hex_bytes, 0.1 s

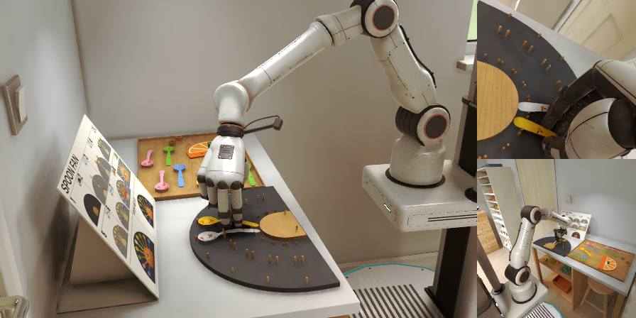R -24 591 1026, 0 100 1, -19 1 -98, 7, tips 21 52 176, 34 80 178, 9 81 177, -15 61 80, -31 59 73. Base. Camera 627, -1 39 92, 100 2 0

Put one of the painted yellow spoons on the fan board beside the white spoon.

800800800800800800F1080E7F08017FE81B80080081C801800800800800800800800800800
